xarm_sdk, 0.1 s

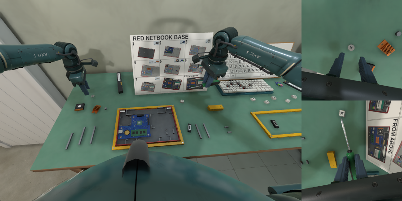R 532 -315 927, 1 -4 -100, 99 14 1, 16. L 591 289 876, 0 1 -100, -98 -20 0, 36. Base. Head -5 48. Camera 108 -7 1300, 67 -6 -74, -9 -100 0
right.set_servo_cartesian([532.1, -315.1, 927.2, 179.6, 2.5, 97.9])
right.set_gripper_position(126)
left.set_servo_cartesian([591.5, 288.6, 876.2, 179.9, 0.5, -78.6])
left.set_gripper_position(280)
base.move(0.0, 0.0, 0.0)
head.move(-4.9, 48.0)

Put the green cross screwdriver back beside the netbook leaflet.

right.set_servo_cartesian([539.3, -331.1, 910.3, 179.8, -0.3, 86.6])
right.set_gripper_position(1)
left.set_servo_cartesian([591.3, 288.6, 876.8, 180.1, 0.4, -78.4])
base.move(-0.1, -0.1, 0.0)
